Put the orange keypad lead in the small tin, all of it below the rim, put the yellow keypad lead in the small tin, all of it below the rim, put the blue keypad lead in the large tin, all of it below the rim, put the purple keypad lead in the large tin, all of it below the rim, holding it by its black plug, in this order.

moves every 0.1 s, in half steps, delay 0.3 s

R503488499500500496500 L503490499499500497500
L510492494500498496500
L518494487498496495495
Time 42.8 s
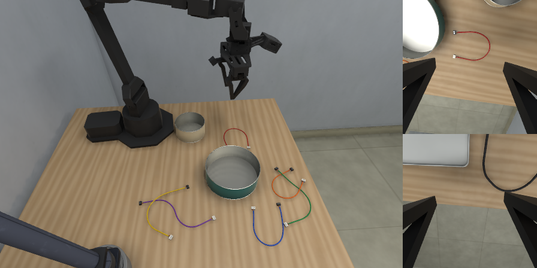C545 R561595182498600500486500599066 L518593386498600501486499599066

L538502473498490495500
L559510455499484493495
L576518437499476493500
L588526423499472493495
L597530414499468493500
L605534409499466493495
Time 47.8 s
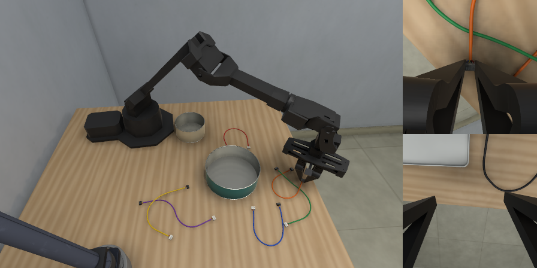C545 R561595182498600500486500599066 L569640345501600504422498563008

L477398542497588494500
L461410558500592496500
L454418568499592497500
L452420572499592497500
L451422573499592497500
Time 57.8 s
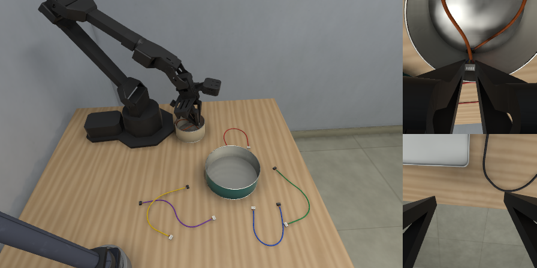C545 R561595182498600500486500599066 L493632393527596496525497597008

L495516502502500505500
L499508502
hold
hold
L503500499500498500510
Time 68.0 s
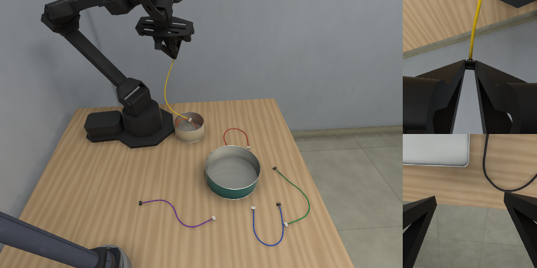C545 R561595182498600500486500599066 L479579413514590542406499534008

hold
hold
hold
hold
hold
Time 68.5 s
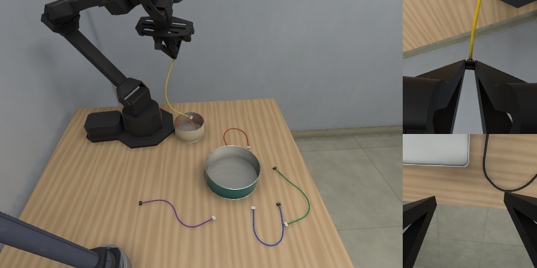C545 R561595182498600500486500599066 L478579413514590542406499534008

hold
hold
hold
L508506502
L517516502500498500500
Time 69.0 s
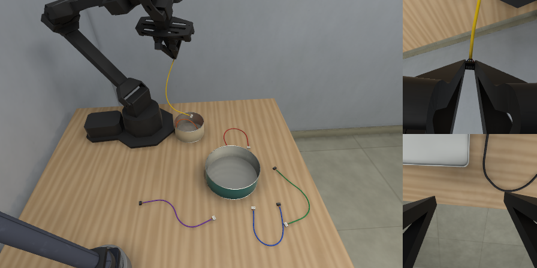C545 R561595182498600500486500599066 L478579413514590542406499534008

L530532500502496501500
L538546501
L547556498
L552562497500500500500
L555564496500504500500
L553564495500510500500
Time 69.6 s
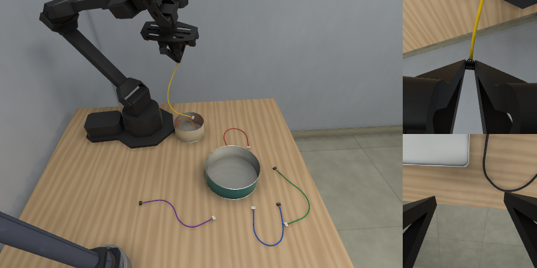C545 R561595182498600500486500599066 L483584413513589543406498533008

L550562491500518500500
L548562487500528500500
L548562483500540500500
L546562479497552501500
L540558476497564501500
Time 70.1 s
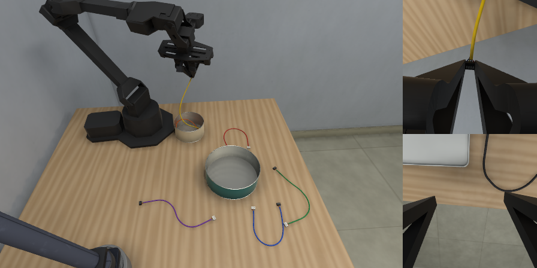C545 R561595182498600500486500599066 L493596412514590542408497538008

L532552472497576501500
L524546470498586499500
L517540466498594499500
L511536467498598499500
L504536468497600501500
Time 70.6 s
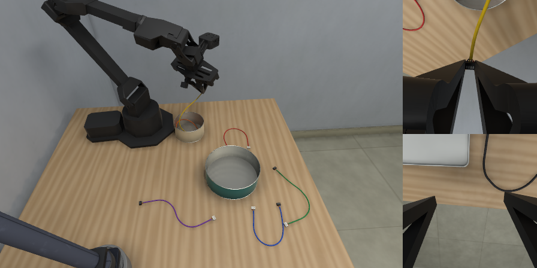C545 R561595182498600500486500599066 L500609407528591532432495573008

L498534470498600499500
L491532470498598499500
L485534469498598499500
L479536468497598501500
L475540470499590502500
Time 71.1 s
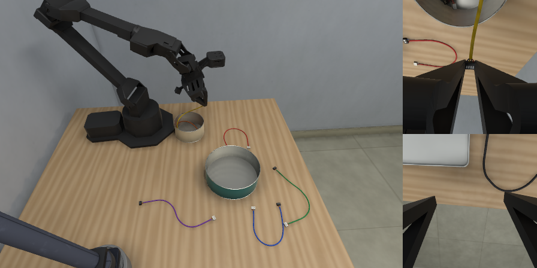C545 R561595182498600500486500599066 L501617400539592507498493600008

L473546474501578503500
L471550477505556503500
L474550481511536504500
L476548489516512504500
L479546493520500504500
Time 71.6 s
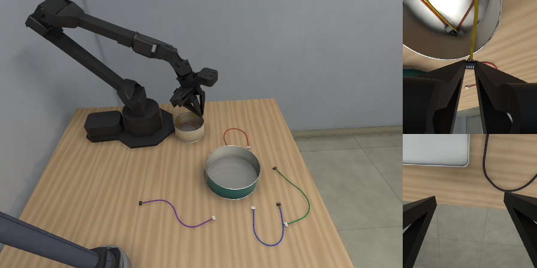C545 R561595182498600500486500599066 L496625395534593484560492579008

L485536499518492501500
L492524502514494499500
L498512504510496499500
L501504503
L502500501503500499500
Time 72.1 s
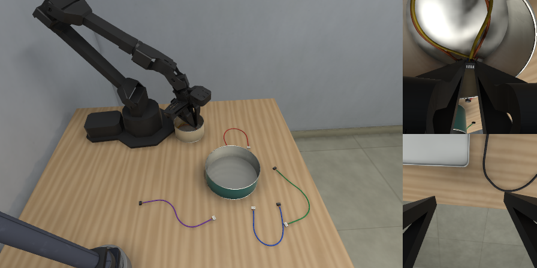C545 R561595182498600500486500599066 L491635393530595492564487576008

hold
hold
L501498498500500500510
L501498498500500500508
hold
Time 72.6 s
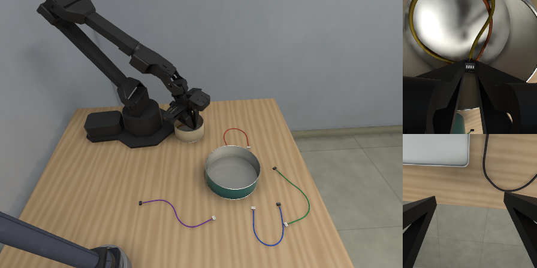C545 R561595182498600500486500599066 L491636394530595495563484576008

hold
L504498497
hold
hold
hold
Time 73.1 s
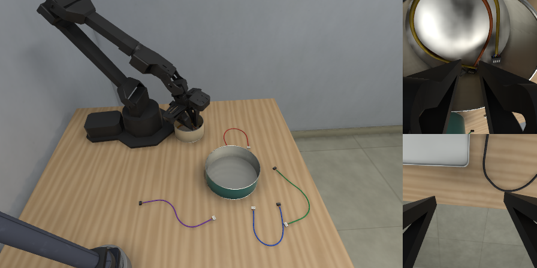C545 R561595182498600500486500599066 L490636394529596495563484576016

L505482496498500495500
L505462496
L504434497
L510414494501502494500
L524408477502508496500
L541414454507516499503
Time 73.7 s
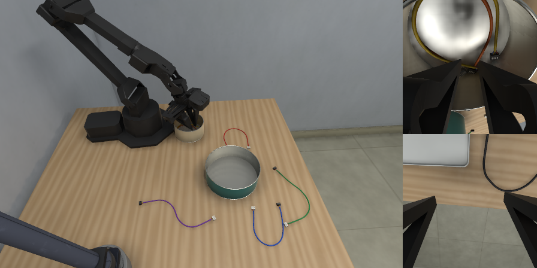C545 R561595182498600500486500599066 L490634394529595495563484576016

L566434425510526503500
L586456401512534507500
L601476387512538507500
L606486378511540508500
L607490376510540508500
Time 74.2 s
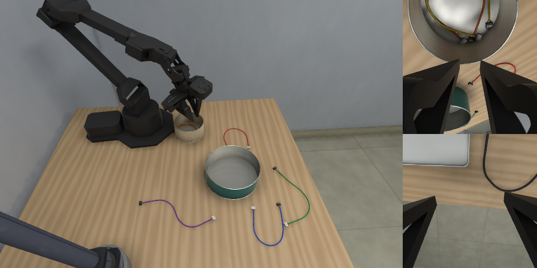C545 R561595182498600500486500599066 L495620388527596497569482570019

L608490374510542508503
L608492374510540508500
L608494374507540508500
L605492375507540508500
L604488377506540510500
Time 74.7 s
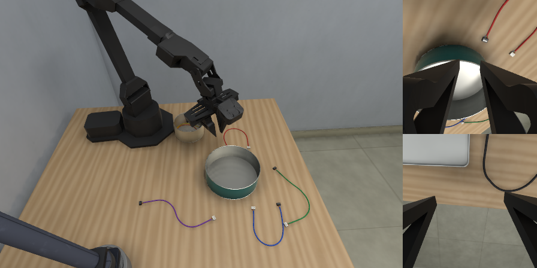C545 R561595182498600500486500599066 L514619365519598499587484547022

L603486379506540510500
L601490382504540509503
L592504391503540511500
L582520401503540511500
L564532416501536510500
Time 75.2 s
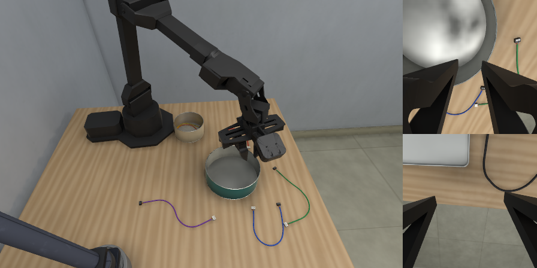C545 R561595182498600500486500599066 L534620343510599502597490521022

L549536431501532507500
L533530448500526504500
L522520460498518504500
L513504473497512501500
hold
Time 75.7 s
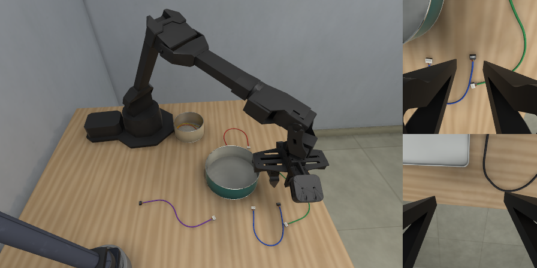C545 R561595182498600500486500599066 L547628328502600504600498496025

L508484486
hold
L504482489496502495500
L504482489
hold
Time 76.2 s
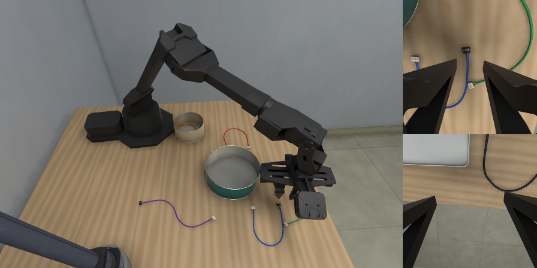C545 R561595182498600500486500599066 L549631325499600504600501490025

L503482490
L501488494497498496500
L500496496497492496500
L496508498499484497500
L496518500499476497500
L495526497499476497500
L496530495496478498500
L497526494496484498500
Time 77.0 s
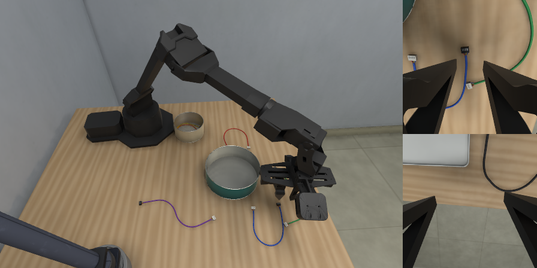C545 R561595182498600500486500599066 L549633325500600504600500496025

L498518492
L499510493
L501504494
hold
hold
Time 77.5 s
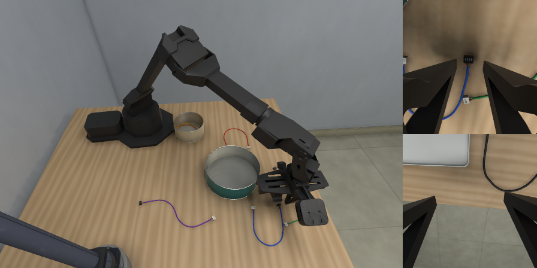C545 R561595182498600500486500599066 L548640325499600504600500508025

hold
L501490494499500497474
hold
hold
L499490493
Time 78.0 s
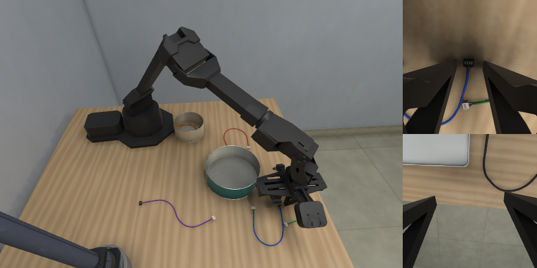C545 R561595182498600500486500599066 L548641325499600504600500508024

hold
hold
hold
hold
L501478494497500496500
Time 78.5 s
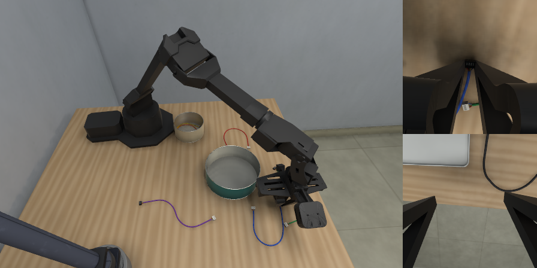C545 R561595182498600500486500599066 L548641325499600504600500508008

L502468492496500495500
L503450495
L503428495
L504396497495500493500
L506366497
L504342497493500487500
L498328499495500488500
L494320503499500490500
